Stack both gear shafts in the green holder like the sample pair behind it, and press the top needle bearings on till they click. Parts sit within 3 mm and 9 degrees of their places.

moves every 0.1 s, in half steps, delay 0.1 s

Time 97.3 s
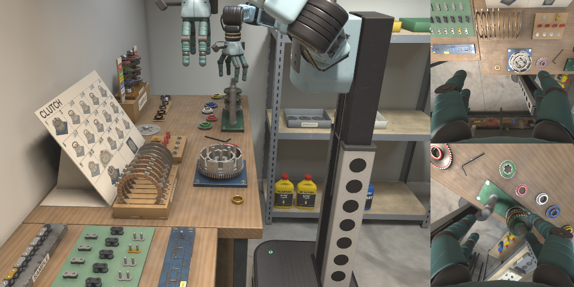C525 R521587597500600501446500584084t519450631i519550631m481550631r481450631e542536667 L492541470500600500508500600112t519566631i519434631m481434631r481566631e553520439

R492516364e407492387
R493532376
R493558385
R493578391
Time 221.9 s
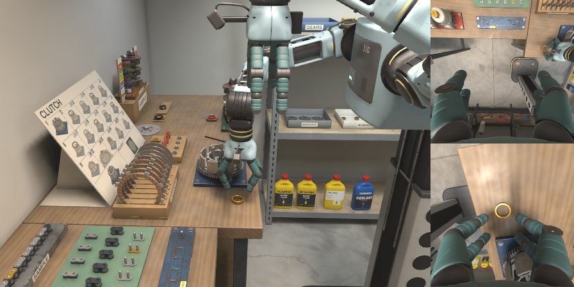C525 R519625464500600500402500519043t519470631i519529631m481529631r481471631e546558535 L522541393500600500505500600112t519566631i519434631m481434631r481566631e584520365

R499532502
R500546500
R500546500
R500536500
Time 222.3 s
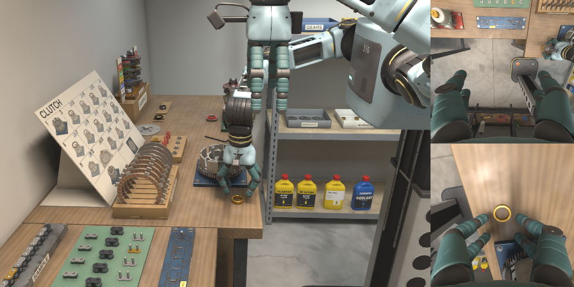C525 R518631464500600500402500519043t519470631i519529631m481529631r481471631e547561534 L522541393500600500505500600112t519566631i519434631m481434631r481566631e584520365

Rt500505500i500495500m500495500r500504500
R501510503500498500500
R501504503500496500500t500505500r500504500
Rt500505500i500495500m500495500r500504500
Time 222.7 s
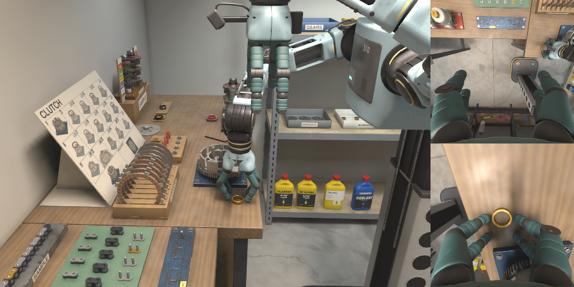C525 R518634464500600500402500518036t519474631i519526631m481525631r481474631e547562533 L522541393500600500505500600112t519566631i519434631m481434631r481566631e584520365

R501502503t500505500r500504500
Rt500508498i500488497m500488497r500512497
Rt500523491i500467485m500468485r500532485
Rt500529486i500459476m500461477r500539477
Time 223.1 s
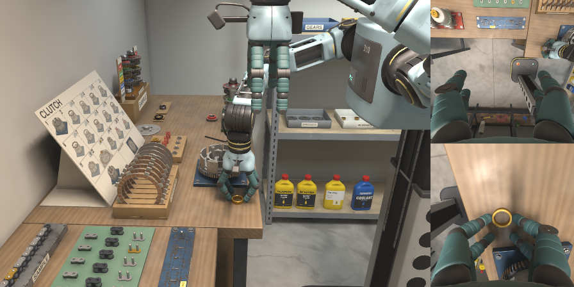C525 R518634464500600500401500517027t519478630i519522630m481512628r481487628e547562533 L522541393500600500505500600112t519566631i519434631m481434631r481566631e583520365

Rt500523490i500464482m500475486r500525486
Rt500520493i500469486m500488494r500512495
Rt499515496i500474490m500493498r500507498
Rt499513497i500478493m500497500r500503500
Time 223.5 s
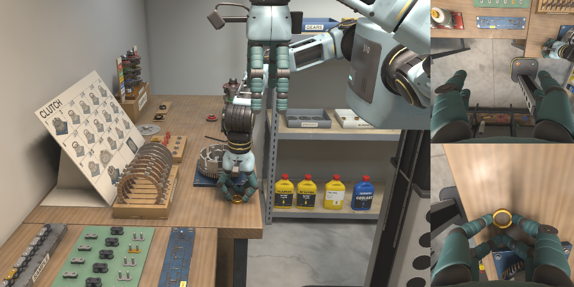C525 R518634464500600500401500517026t519479630i519522630m481505625r481494625e547562533 L522541393500600500505500600112t519566631i519434631m481434631r481566631e584520365

Rt500510498i500483495m500500501r500500501
R503498503t500506499i500488497m500505502r500495502
R503480503t500505499i500491498m500507502r500493502
R503456508500498500500t500504499i500493498m500508502r500492502e491474509
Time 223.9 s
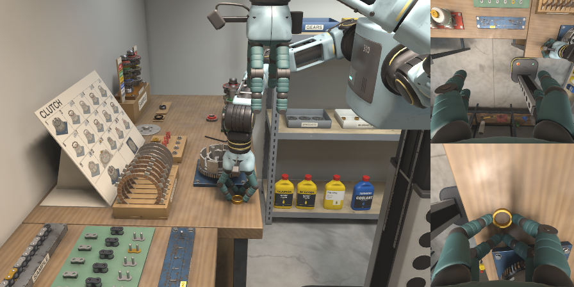C525 R518633464500600500401500517028t519478631i519522631m481509628r481490628e547562533 L522541393500600500505500600112t519566631i519434631m481434631r481566631e583520365

R502416514500496500500t500503499i500494498m500507502r500493502
R502384525500492500500i500495499m500506502r500494502
R502368534500490500500m500503501
R502370545500488500500i500493498m500501500r500499500
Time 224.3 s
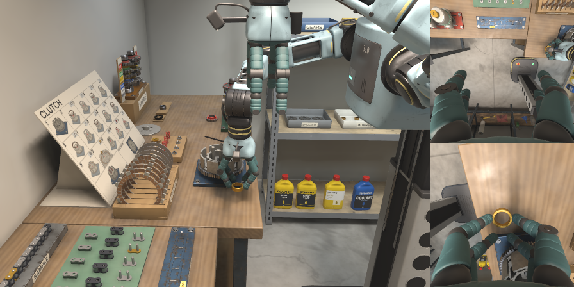C525 R518619466500600500401500514029t519478631i519523631m481516630r481483630e545555538 L522541393500600500505500600112t519566631i519434631m481434631r481566631e584520365

R501394564500482500500t500506499i500490497m500497499r500503499
R502422587501474498500t500507498i500488496m500495498r500506498e499460583
R502446615501466498500t500509498i500486496m500493498r500507498e507472604
R501460637501460498500m500494498r500506498e517474622
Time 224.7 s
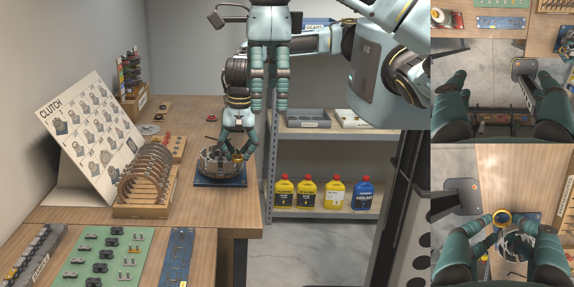C525 R518605477500600500400500503028t519478631i519522631m481512628r481487628e544549550 L522541393500600500505500600112t519566631i519434631m481434631r481566631e584520365

R501466652501454498500t500507498i500488497m500498500r500502500
R502470659501452498500t500505499i500490498m500502501r500498501
R501468661501452498500t500504499i500492498m500505502r500495502
R501470661501452498500t500503500i499494499m500506502r500494502
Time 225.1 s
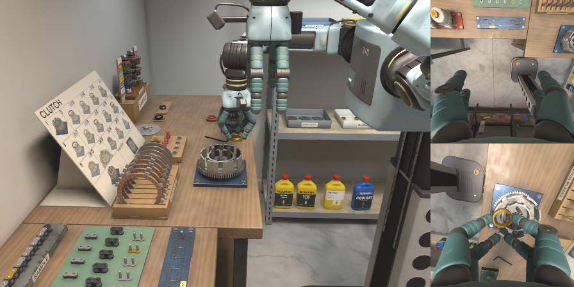C525 R517601500500600499402500479028t519478631i519522631m481512629r481488629e550546571 L522541393500600500505500600112t519566631i519434631m481434631r481566631e583521365

R501470661502452501500m500505502r500494502e570488616
R501472661502452501500t500503499i499495499m500504501e573484608
R501472661503452499500t500503499i499496499m500503501r500497501
R501472661503452499500t500502499i499496499m500503500r500498500
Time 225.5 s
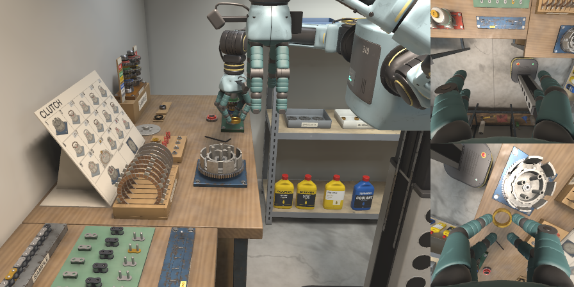C525 R517596524499600499411499455029t519477631i519523631m481517630r481482630e561544588 L522541393500600500505500600112t519566631i519434631m481434631r481566631e584521365

R501472661501452498500i499496499r500498500
R501472661501452498500i499496499
R501472661503452499500t500505499i499492498m500497499r500503499
R501472661502452501500t500508498i499487496m500491497r500508497
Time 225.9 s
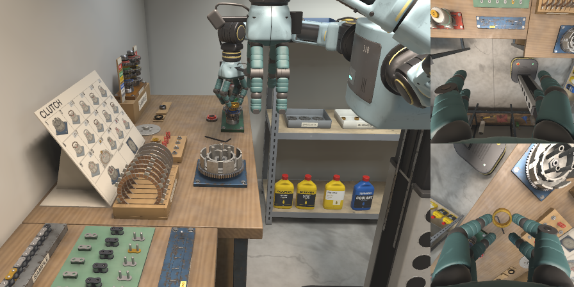C525 R517592548500600499424499435029t519477631i519523631m481518630r481481630e574543600 L522541393500600500505500600112t519566631i519434631m481434631r481566631e584520365

R501472661502452501500t500510497i499484495m500489496r500511496
R501472661502452501500i499486496m500493498r500507498
R502472659503452499500t500507498i499489497m500499500r500501500e562490528
R503474657503454499500t500505499i499491498m500504502r500496502
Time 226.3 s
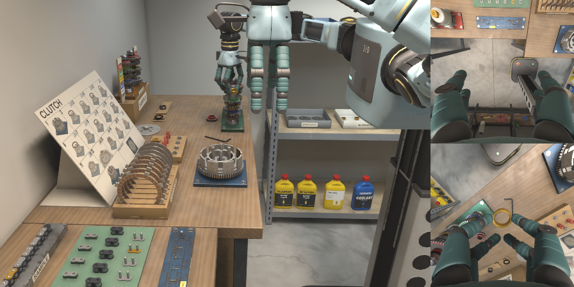C525 R516588572500600499443499418028t519478631i519522631m481510627r481490628e585543606 L522541394500600500505500600112t519566631i519434631m481434631r481566631e584520365

R502484644503456499500t500504499i499493498m500506502r500494502
R502500624502462501500t500503500i499494498m500506502r500494502
R503518589502472501500t500502500i499495499m500505502
R503530556i499495499m500504501r500496501
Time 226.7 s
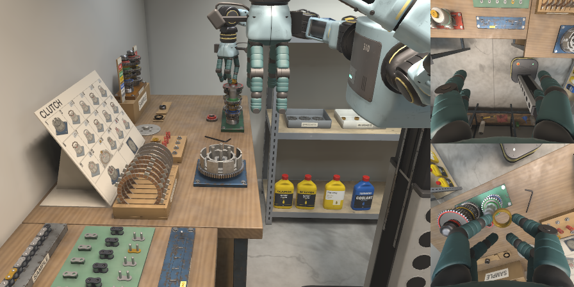C525 R516587591500600499461499408029t519477631i519522631m481516630r481484630e591542608 L522541394500600500505500600112t519566631i519434631m481434631r481566631e584520365

R502528529i499496499
Ri499496499m500502500
Ri499496499r500498500
Ri499495499m500499500r500501500
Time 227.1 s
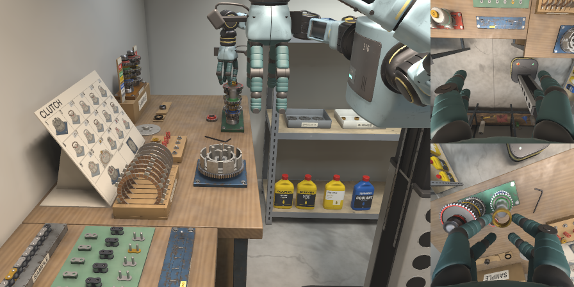C525 R516591595500600500464500407029t519477631i519523631m481518630r481481630e592543609 L522541394500600500505500600112t519566631i519434631m481434631r481566631e584520365

Rt500504499i499494499m500498500
Ri499493499r500502500
Ri499493499
Ri499494498
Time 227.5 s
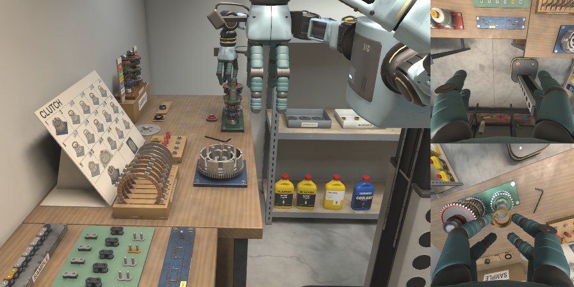C525 R516591595500600500464500407029t519477631i519522632m481517630r481483630e592543609 L522541394500600500505500600112t519566631i519434631m481434631r481566631e584520365

R503498497i499495498m500501500
R502498496t500503499i499496498r500499500
Ri499496499m500502500r500498500
Ri499496499
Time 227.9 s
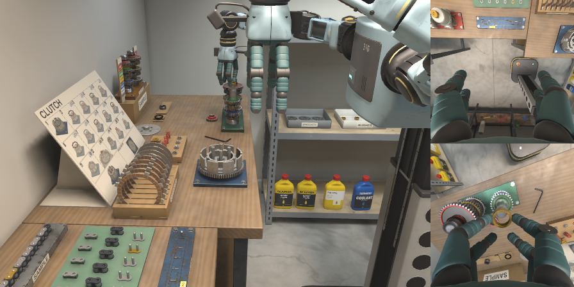C525 R516591595500600500464500407029t519477631i519523631m481517630r481482630e592543609 L522541394500600500505500600112t519566631i519434631m481434631r481566631e584520365

Rt500504499i499494499m500499500r500501500
R503498499i499493498
Ri499493498
Ri499493498
R505500498i499493498
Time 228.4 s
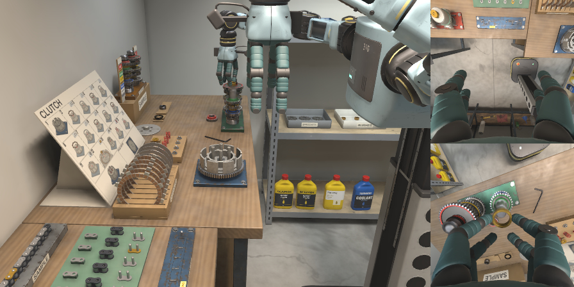C525 R516591595500600500464500407029t519477631i519522631m481517630r481483630e592543609 L522541394500600500505500600112t519566631i519434631m481434631r481566631e584520365

R512500499i499494498
R514504498498498499500i499494498
R512510499i499494498
R507516499i499493499
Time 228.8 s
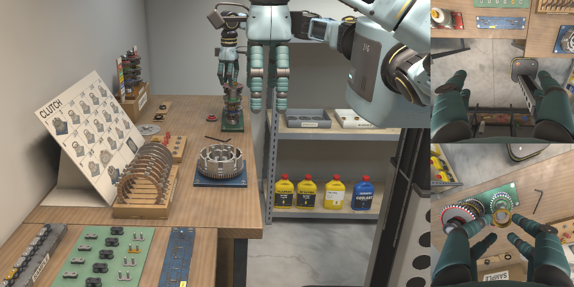C525 R518591594500600500465500406029t519477631i519523631m481517630r481483630e593543609 L522541394500600500505500600112t519566631i519434631m481434631r481566631e584520365

R504520500500500500500i499493499
R502520501i499493499
R503518499i499494498
R503514499i498494498
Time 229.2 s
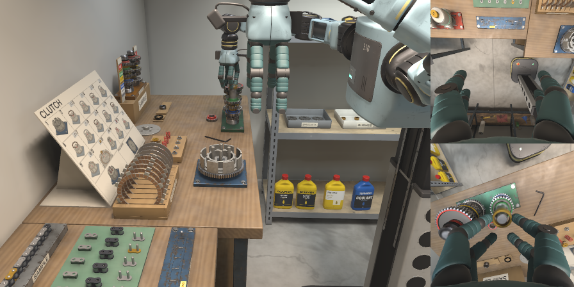C525 R518594595500600500465500406029t519477631i519522631m481517630r481483630e593544609 L522541394500600500505500600112t519566631i519434631m481434631r481566631e584520365

R501508498t500503499i498495498m500501500r500499500
Ri498495499
R503500499i498495499
R504500500t500504499i498493498m500499499r500501499
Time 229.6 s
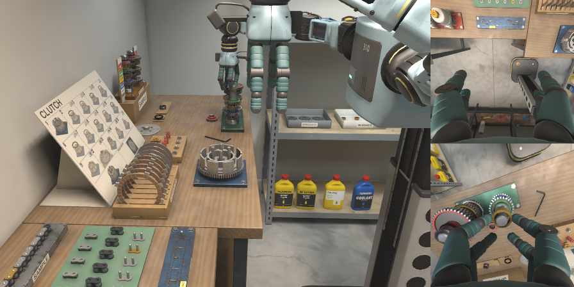C525 R518595594500600500465500406029t519477631i519523631m481517630r481482630e593544609 L522541394500600500505500600112t519566631i519434631m481434631r481566631e584520365

R505500502i498493498
R504500502i498493499m500499500
R502502501i498493498m500499500r500501500
Rt500505499i498492498
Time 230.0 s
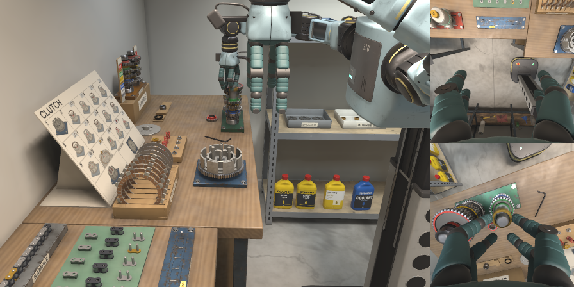C525 R518596595500600500465500406029t519477631i519522631m481516630r481484629e593544609 L522541394500600500505500600112t519566631i519434631m481434631r481566631e584520365

R501502498i498492498
Ri498493498
Rt500504499i498493498
Ri498493498r500499500
Ri498493498
Ri498493498
R503508499i498493498
R503522499i498493498
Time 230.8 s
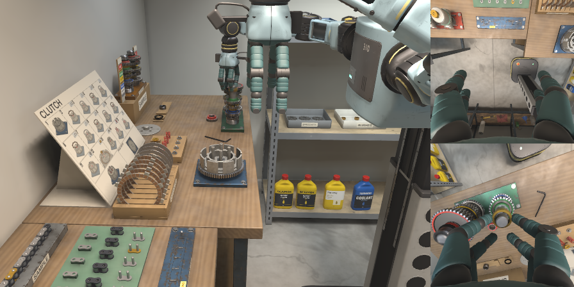C525 R518596595500600500465500406029t519477631i519522631m481516630r481483630e593544609 L522541394500600500505500600112t519566631i519434631m481434631r481566631e584520365

R503534499i498493498
R503542499i498493498
R503536499t500502500i499497499
R503524499t500501500i500501500
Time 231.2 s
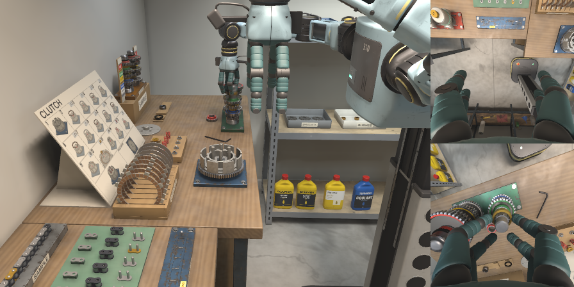C525 R518601594500600500465500406029t519477631i519522631m481516630r481483630e593545609 L522541394500600500505500600112t519566631i519434631m481434631r481566631e584520365

Rt500498500i500502500m500502500r500498500
Rt500496500i500504500m500505500r500495500
Rt500493500i500506500m500510501r500491501
Rt500496500i500504500m500510501r500491501
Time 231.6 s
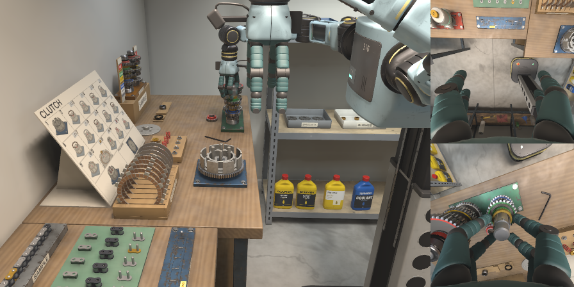C525 R518603594500600500465500406035t519474631i519525631m481518630r481480630e593546609 L522541394500600500505500600112t519566631i519434631m481434631r481566631e584520365

R502500501m500508501
Rr500496501
hold
hold
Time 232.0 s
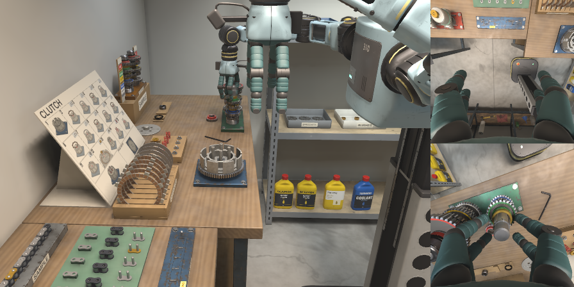C525 R518604595500600500465500406041t519471631i519528631m481528631r481472631e593546609 L522541394500600500505500600112t519566631i519434631m481434631r481566631e584520365

Rm500501500r500499500
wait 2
R503484499
R503464499
R503434499
R503410499
